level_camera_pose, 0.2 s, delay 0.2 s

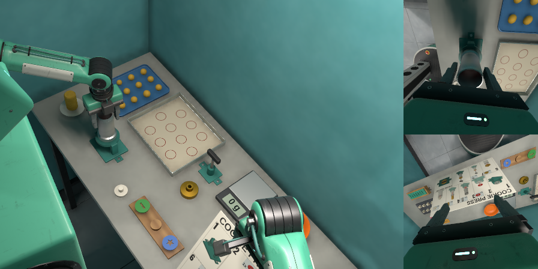R 190 884 333, 0 100 0, -49 0 87, 110. L -198 1135 878, 1 100 0, 86 0 51, 64. Base. Camera 1281, 8 80 59, 100 -9 0
R547721333500600500451500587110 L450784469501600500586500551064 B500500500

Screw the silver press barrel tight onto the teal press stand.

L451784469500600500514500599064
